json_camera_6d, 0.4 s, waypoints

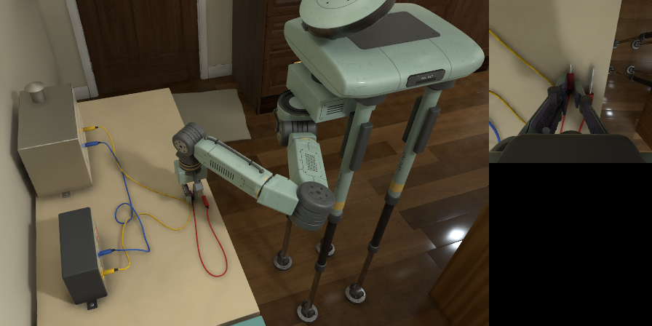R -163 97 1313, -7 65 75, 93 -23 29, 10. Base. Camera 1859, 3 -72 -69
{"arm": {"position": [-0.163, 0.097, 1.313], "rotation": [-0.363, -0.721, 0.590, 0.929, -0.232, 0.288], "gripper": 0.010}, "base": [0.000, 0.000, 0.000]}

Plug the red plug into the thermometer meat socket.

{"arm": {"position": [-0.179, 0.069, 1.259], "rotation": [-0.596, -0.636, 0.491, 0.798, -0.396, 0.455], "gripper": 0.000}, "base": [0.000, 0.000, 0.000]}
